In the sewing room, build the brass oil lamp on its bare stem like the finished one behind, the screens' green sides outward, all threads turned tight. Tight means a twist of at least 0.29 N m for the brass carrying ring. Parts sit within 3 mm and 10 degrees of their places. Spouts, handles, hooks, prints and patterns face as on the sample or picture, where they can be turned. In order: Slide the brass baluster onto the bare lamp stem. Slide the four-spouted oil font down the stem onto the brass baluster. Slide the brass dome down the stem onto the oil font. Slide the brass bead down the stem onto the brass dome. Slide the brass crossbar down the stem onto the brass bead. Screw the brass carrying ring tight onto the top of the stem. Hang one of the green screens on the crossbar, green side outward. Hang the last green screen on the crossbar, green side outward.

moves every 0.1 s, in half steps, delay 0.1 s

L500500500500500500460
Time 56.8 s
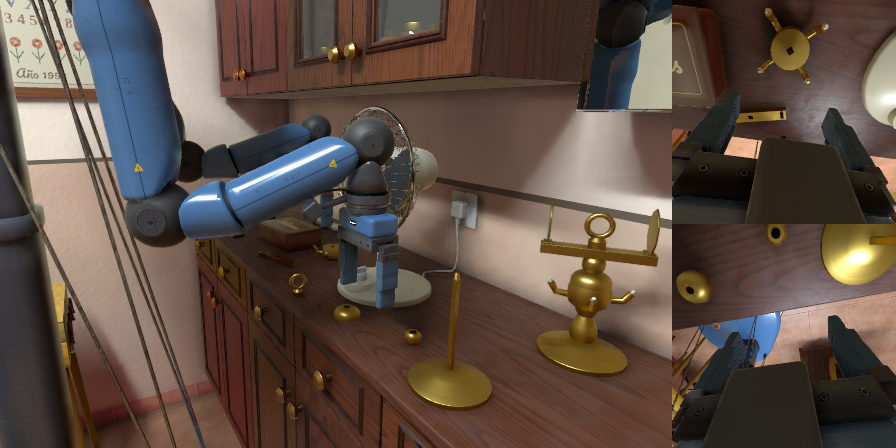C514 R510572412500600500550500413094e434539407 L486572528500600500550500413094e410531509

R502502501500500496500 L492498509501498498460
R503506502500500488500 L478498527504494497460
R502508505499498486500 L458498550505486496500
R501506507498496487500 L438496573506480494473
R500502509497496494500 L428494583508478493500
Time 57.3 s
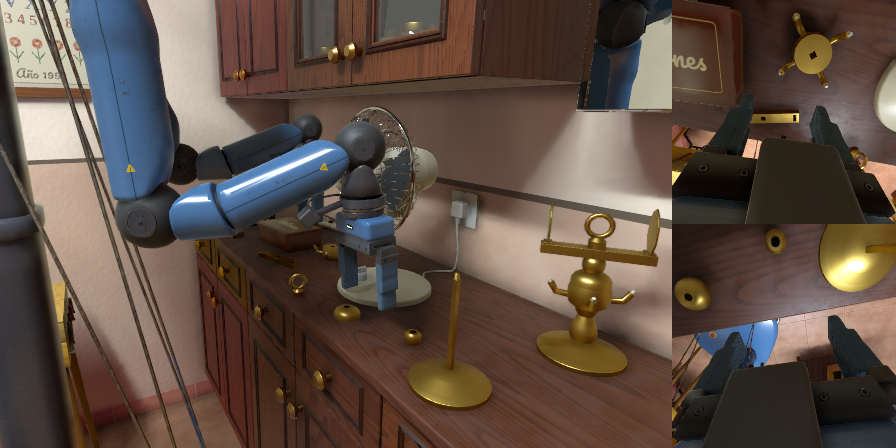C514 R511574413508600499551495414094e431539407 L480572536502600503556501417058e406533510

R498500508497496498500 L428494583510478494500
R500500504 L430494580510478494500
L429494577508478493500
L432492577508478493500
L431492578510478494500
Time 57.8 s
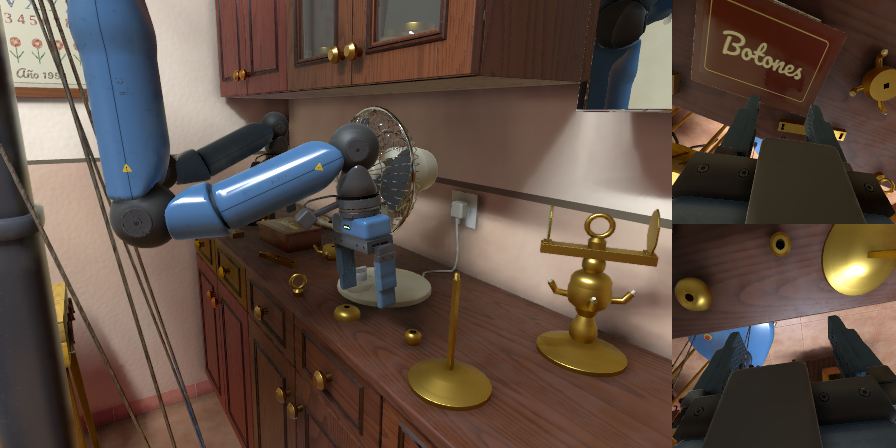C514 R511574414510599498552493415094e429539407 L460570558508599511572502431053e392537511

L427492581510478494500
L425494584510476494500
L428494583510476494500
L432494581510478494500
L434496577512480495500
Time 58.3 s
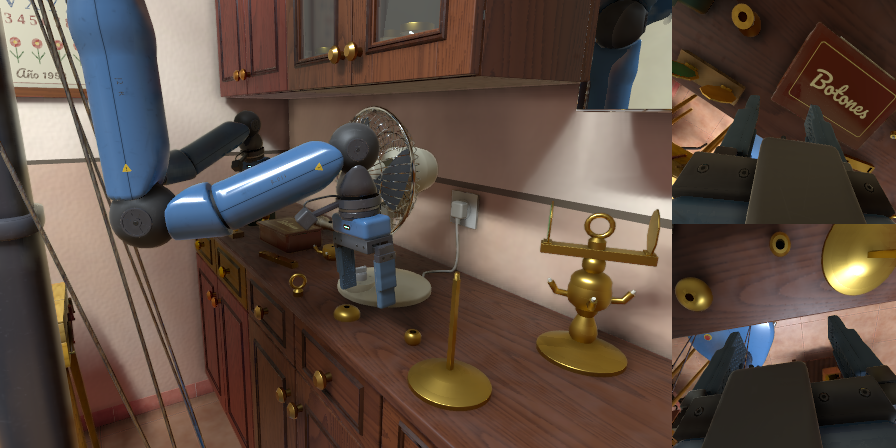C514 R511574414510599498552493415094e429539407 L440568581510597522586502449053e384538512

L434496577513480493500
L432496581513478493500
L426498587513478493500
L425498589513478493500
L427498585513478493500
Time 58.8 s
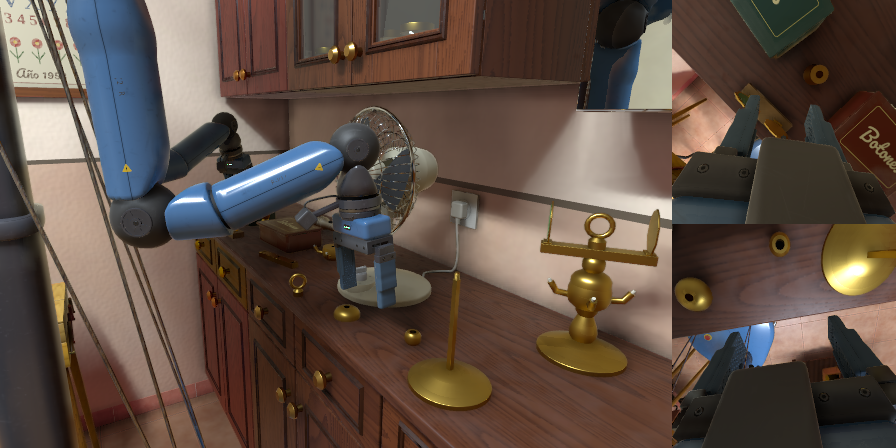C514 R511574414510599498552493415094e429539407 L420568603511593534594501467053e381538514

L430498584513478493500
L430498584513480493500
L428498583513480493500
L428498583513480493500
L427496585513478493500
